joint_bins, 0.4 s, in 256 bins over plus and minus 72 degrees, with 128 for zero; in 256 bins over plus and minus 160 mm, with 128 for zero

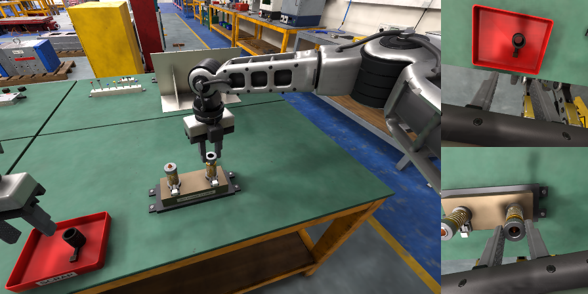R joints 98 23 -104 84 -81 80 -132, 490 -84 939, 0 0 -100, 20 -98 0, 31. L joints 96 70 -96 125 -88 88 -126, 354 269 956, 0 0 -100, -2 -100 0, 48. Torso joints 405. Base. Camera 122 -20 1287, 74 -18 -65, -24 -97 0

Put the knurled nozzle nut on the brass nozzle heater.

128 128 126 128 128 126 191 0 128 128 128 128 128 128 128 110 128 128 128 128
